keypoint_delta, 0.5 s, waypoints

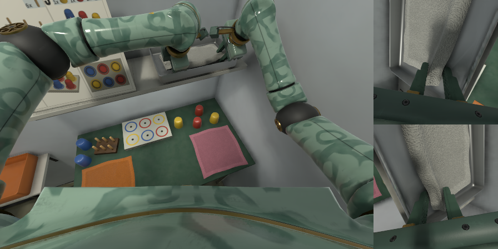R 140 315 530, -19 82 54, -28 -57 77, 28. L -50 311 463, -19 82 55, 26 58 -77, 28. Base. Head 0 58. Camera 746, 0 85 53, 100 0 0

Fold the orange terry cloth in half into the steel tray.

R508460468498496509498493507 L510462468496496508497493506 B500500500
